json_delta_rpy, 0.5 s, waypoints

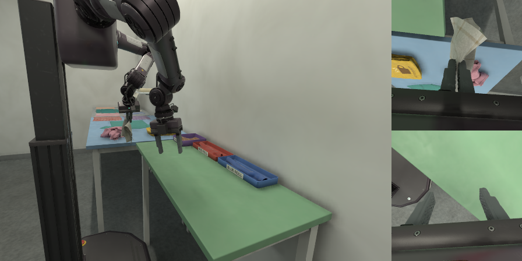R 302 -221 127, 17 0 -98, 76 -64 13, 70. L 210 280 167, 5 50 -86, -100 0 -5, 4. Base. Camera 74 -933 365, 41 89 -21, 91 -42 3

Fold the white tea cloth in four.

{"right": {"position": {"x": 0.1, "y": 0.2, "z": 0.1}, "rotation": {"roll": 0.1, "pitch": 0.0, "yaw": 0.0}}, "left": {"position": {"x": -10.2, "y": 0.1, "z": -0.4}, "rotation": {"roll": 2.0, "pitch": 0.3, "yaw": 0.1}, "grip": 0.00}}
